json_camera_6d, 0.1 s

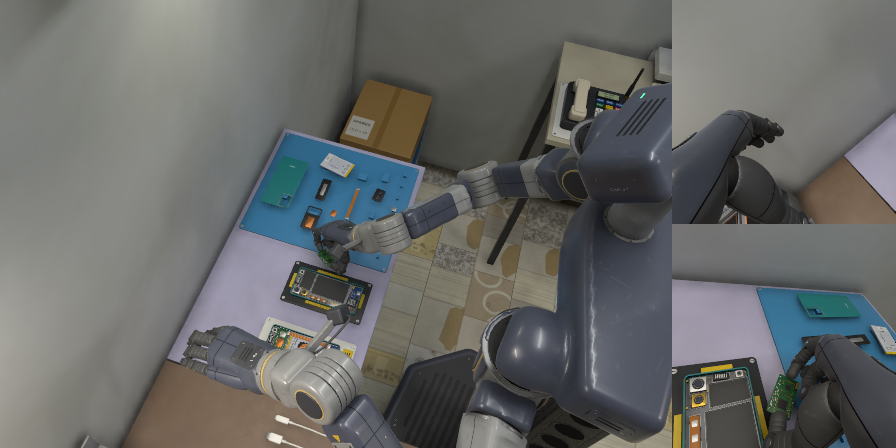R -22 80 1352, -26 66 71, -56 -70 44, 24, tips 16 20 107, 17 73 108, 6 44 65, -10 42 58, -22 41 53. L -153 206 900, -26 42 87, 84 55 -1, 96, tips 15 12 123, 21 -106 124, 4 -106 125, -12 -107 122, -28 -104 102. Base. Camera 2029, 4 -55 -84
{"right": {"position": [-0.022, 0.080, 1.352], "rotation": [-0.786, 0.281, -0.551, -0.560, -0.700, 0.442], "gripper": 0.024, "thumb": [0.016, 0.020, 0.107], "index": [0.017, 0.073, 0.108], "middle": [0.006, 0.044, 0.065], "ring": [-0.010, 0.042, 0.058], "little": [-0.022, 0.041, 0.053]}, "left": {"position": [-0.153, 0.206, 0.900], "rotation": [0.479, -0.725, 0.495, 0.838, 0.546, -0.010], "gripper": 0.096, "thumb": [0.015, 0.012, 0.123], "index": [0.021, -0.106, 0.124], "middle": [0.004, -0.106, 0.125], "ring": [-0.012, -0.107, 0.122], "little": [-0.028, -0.104, 0.102]}, "base": [0.000, 0.000, 0.000]}

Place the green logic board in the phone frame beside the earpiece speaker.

{"right": {"position": [-0.040, 0.092, 1.343], "rotation": [-0.931, -0.007, -0.364, -0.200, -0.825, 0.528], "gripper": 0.009, "thumb": [0.016, 0.023, 0.106], "index": [0.017, 0.068, 0.106], "middle": [0.006, 0.044, 0.065], "ring": [-0.010, 0.043, 0.057], "little": [-0.021, 0.041, 0.053]}, "left": {"position": [-0.153, 0.206, 0.900], "rotation": [0.479, -0.725, 0.495, 0.838, 0.546, -0.011], "gripper": 0.096, "thumb": [0.015, 0.012, 0.123], "index": [0.021, -0.106, 0.124], "middle": [0.004, -0.106, 0.125], "ring": [-0.012, -0.107, 0.122], "little": [-0.028, -0.104, 0.102]}, "base": [0.000, 0.000, 0.000]}
